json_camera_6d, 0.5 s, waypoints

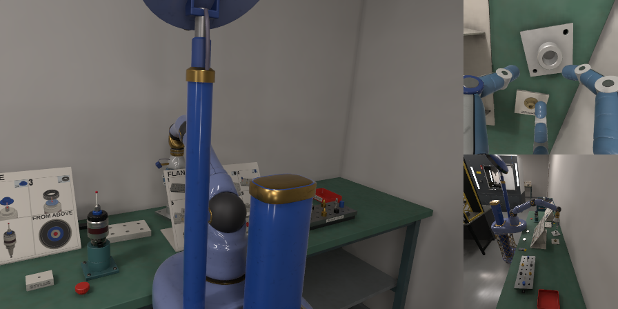R -245 146 1534, -6 97 23, -18 -24 96, 64, tips 0 -40 146, 35 20 147, -34 20 147. Base. Camera 641, 5 -97 -23
{"arm": {"position": [-0.245, 0.146, 1.534], "rotation": [-0.983, -0.013, -0.185, -0.177, -0.237, 0.955], "gripper": 0.064, "thumb": [0.000, -0.040, 0.146], "index": [0.035, 0.020, 0.147], "middle": [-0.034, 0.020, 0.147]}, "base": [0.000, 0.000, 0.000]}

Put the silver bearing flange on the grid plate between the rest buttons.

{"arm": {"position": [-0.267, 0.204, 1.557], "rotation": [-0.980, -0.010, -0.199, -0.190, -0.242, 0.952], "gripper": 0.064, "thumb": [0.000, -0.039, 0.147], "index": [0.034, 0.019, 0.147], "middle": [-0.035, 0.020, 0.147]}, "base": [0.000, 0.000, 0.000]}
